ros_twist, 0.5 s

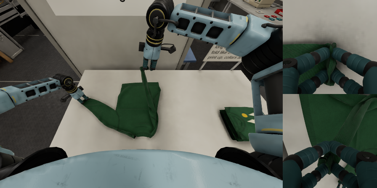R 488 -32 315, 11 10 -99, -99 6 -10, 0, tips 18 -5 131, 19 4 132, -19 8 130, -19 -8 130. L 459 425 24, 0 0 -100, 61 79 0, 0, tips 18 9 129, 19 -7 128, -19 -8 129, -19 8 129. Base. Head 0 57. Camera 124 2 637, 54 0 -84, 0 -100 0

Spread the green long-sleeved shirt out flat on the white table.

right_twist: {linear: {x: -0.002, y: 0.123, z: -0.033}, angular: {x: 0.09, y: -0.04, z: 0.04}}
right_gripper: {position: 0.000}
right_thumb: {thumb_x: 0.000, thumb_y: 0.000, thumb_z: 0.000}
right_index: {index_x: 0.000, index_y: 0.000, index_z: 0.000}
right_middle: {middle_x: 0.000, middle_y: 0.000, middle_z: 0.000}
right_ring: {ring_x: 0.000, ring_y: 0.000, ring_z: 0.000}
left_twist: {linear: {x: 0.000, y: 0.000, z: -0.003}, angular: {x: 0.00, y: 0.00, z: 0.00}}
left_gripper: {position: 0.000}
left_thumb: {thumb_x: 0.000, thumb_y: 0.000, thumb_z: 0.000}
left_index: {index_x: 0.000, index_y: 0.000, index_z: 0.000}
left_middle: {middle_x: 0.000, middle_y: 0.000, middle_z: 0.000}
left_ring: {ring_x: 0.000, ring_y: 0.000, ring_z: 0.000}
cmd_vel: {linear: {x: 0.000, y: 0.000}, angular: {z: 0.000}}
head: {pan: 0.00, tilt: 0.00}
